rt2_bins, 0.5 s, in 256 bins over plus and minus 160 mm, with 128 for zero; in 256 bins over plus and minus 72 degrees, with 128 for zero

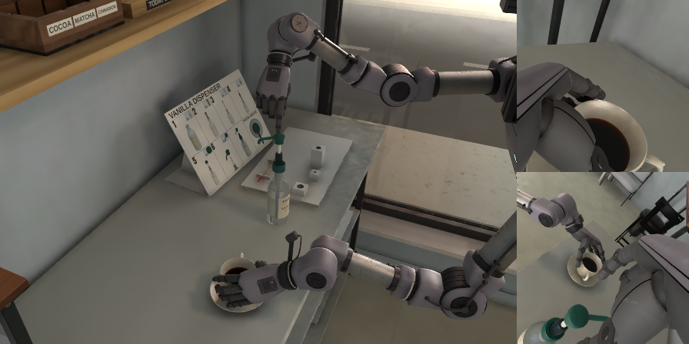R 645 20 1125, 0 0 -100, -3 100 0, 50, tips 15 2 124, 25 91 126, 5 44 74, -11 40 65, -27 38 59. L 661 320 852, 63 -53 -57, -64 -77 0, 96, tips 15 12 123, 26 -105 125, 5 -106 126, -16 -107 121, -40 -102 103. Base. Camera 389 1059 1694, 24 -79 -57, -96 -29 0

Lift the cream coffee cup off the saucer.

0 128 128 128 128 128 128 120 128 120 127 129 133 127 128 128 129 128 128 130 128 128 128 128 128 126 128 128 128 5 128 121 130 128 129 128 128 130 128 128 131 128 128 130 129 128 128 128
